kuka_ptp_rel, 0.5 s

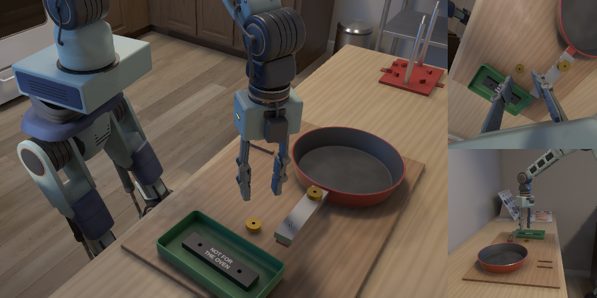R joints 6 41 -19 85 14 56 20, 564 -181 121, 0 -1 -100, 75 66 0, 46. Torso joints 399. Camera 763 -743 642, -35 72 -60, 90 45 1

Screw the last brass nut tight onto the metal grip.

PTP_REL {A1 6.31, A2 2.34, A3 8.33, A4 2.03, A5 -5.23, A6 -5.60, A7 -33.36}
